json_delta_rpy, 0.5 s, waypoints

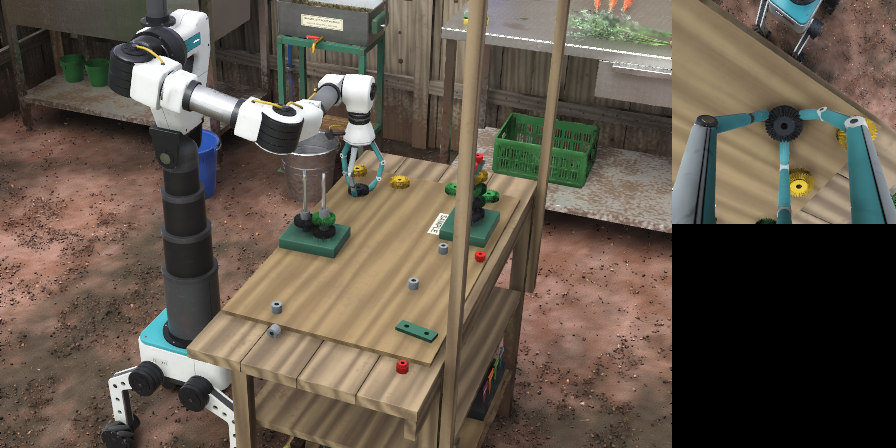R 453 186 26, 0 0 -100, -4 100 0, 51, tips 0 -32 198, 28 16 199, -27 17 199. Base. Camera 1331 -1991 1290, -34 79 -51, 92 40 0

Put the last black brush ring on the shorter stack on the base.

{"arm": {"position": {"x": -3.2, "y": -31.8, "z": 73.5}, "grip": 0.21, "thumb": {"thumb_x": 0.0, "thumb_y": 15.1, "thumb_z": -3.0}, "index": {"index_x": -22.1, "index_y": -12.7, "index_z": -7.0}, "middle": {"middle_x": 21.7, "middle_y": -14.0, "middle_z": -6.9}}, "base": {"forward": 0.0, "left": 0.1, "turn_left": 0.0}}
